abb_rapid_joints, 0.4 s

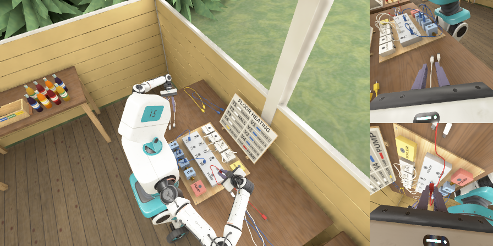R joints 106 78 -108 117 -50 65 102, 371 -197 183, -3 68 -74, -96 -22 -16, 15. L joints 81 73 -104 53 139 -106 48, 349 467 89, -26 -73 -64, -94 34 0, 27. Torso joints 346. Base. Camera 28 -599 1383, 22 56 -80, 88 -46 -8
T_ROB_R: MoveAbsJ [106.3,78.1,-107.5,116.8,-50.0,64.7,101.7], vmax, fine, tool0;
T_ROB_R: g_MoveTo 14.7;
T_ROB_L: MoveAbsJ [81.2,72.9,-103.8,53.1,138.8,-105.5,47.7], vmax, fine, tool0;
T_ROB_L: g_MoveTo 26.8;
Set_torso [346.1];
Set_base [0.0,0.0,0.0];

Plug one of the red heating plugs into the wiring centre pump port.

T_ROB_R: MoveAbsJ [98.4,60.1,-109.8,106.1,-43.7,68.2,91.8], vmax, fine, tool0;
T_ROB_R: g_MoveTo 0.0;
T_ROB_L: MoveAbsJ [80.9,72.8,-103.9,53.0,138.8,-105.3,47.1], vmax, fine, tool0;
Set_torso [348.9];
